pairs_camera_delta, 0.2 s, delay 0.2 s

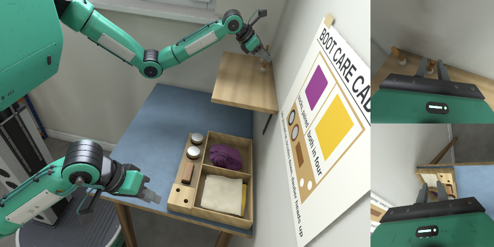R -87 194 567, 57 56 61, -79 14 60, 24. L 335 -271 886, 77 51 39, -6 66 -75, 28. Base. Camera 731, 7 -74 -66

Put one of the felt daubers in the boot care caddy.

R: rotation rx=+0.1 ry=+0.0 rz=+0.0 | L: position x=+1 y=+0 z=+1 rotation rx=+0.2 ry=+0.3 rz=-0.3 grip=-3 | base forward=+0 left=+0 turn_left=+0.0
